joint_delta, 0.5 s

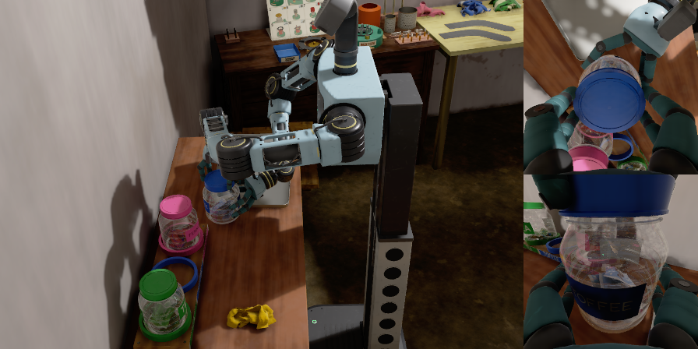R joints 48 36 -118 103 -59 -64 -150, 425 -32 88, 86 47 -19, 48 -88 2, 108, tips 19 -59 132, 19 65 130, -19 64 130, -19 -58 133. L joints 86 12 -99 89 -94 80 -132, 440 -23 185, 0 -1 -100, -87 49 -1, 83, tips 21 48 131, 19 -51 131, -19 -51 131, -19 48 132. Torso joints 877. Base. Camera 204 1459 1272, 6 -81 -59, -100 -3 -6

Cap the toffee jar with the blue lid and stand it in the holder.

R532522475495439562565503t500473486i500520488m500520488r500471484 L503500497504500504431485t497465495i505556487m505555488r505449487 B500500500
